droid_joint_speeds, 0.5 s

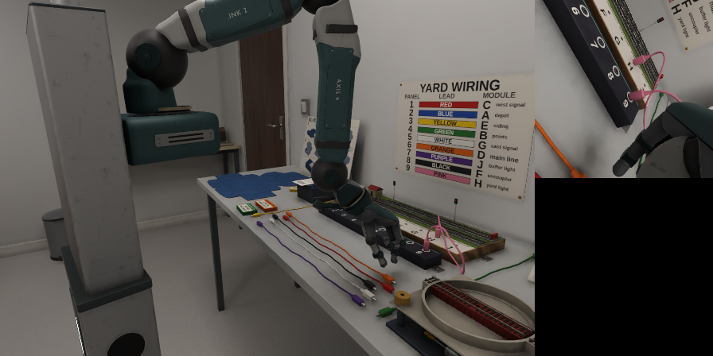R joints 37 64 120 -46 -32, 424 -286 53, -7 -35 -93, 98 -21 1, 6, tips 15 32 124, 16 62 125, 7 44 74. Torso joints 812. Base. Camera -174 -684 417, 56 79 -24, 81 -59 -4

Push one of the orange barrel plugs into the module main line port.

[0.00, 0.23, -0.17, -0.06, 0.00, 0.94, 0.000, 0.000, 0.000, 0.000, 0.000, 0.000, 0.000, 0.000, 0.000, 0.000, 0.000, 0.000, 0.000]
